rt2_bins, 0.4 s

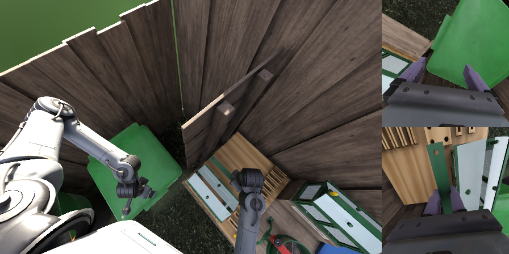R 354 -148 244, 0 0 -100, -95 31 0, 27. L 111 230 235, 0 0 -100, 0 100 0, 94. Base. Camera 212 28 1020, 35 19 -92, 48 -88 0

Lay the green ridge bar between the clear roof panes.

0 128 128 128 128 128 128 255 128 128 128 128 128 128 0 60 158 123
